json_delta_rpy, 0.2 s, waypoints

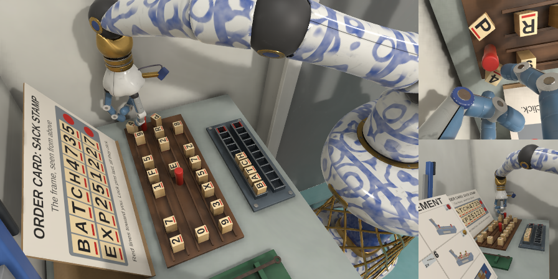R 567 -350 60, 0 -1 -100, 68 74 0, 36, tips 0 29 102, 21 13 147, -22 12 146. Base. Camera 627 233 568, -29 -62 -73, -91 42 1

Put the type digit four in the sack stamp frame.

{"arm": {"position": {"x": -0.5, "y": -0.8, "z": -11.3}, "rotation": {"roll": -0.1, "pitch": -0.1, "yaw": 0.0}, "grip": 0.26, "thumb": {"thumb_x": 0.0, "thumb_y": -0.5, "thumb_z": -0.5}, "index": {"index_x": 0.5, "index_y": 0.4, "index_z": 0.2}, "middle": {"middle_x": -0.3, "middle_y": 0.2, "middle_z": 0.2}}, "base": {"forward": 0.1, "left": -0.1, "turn_left": 0.0}}
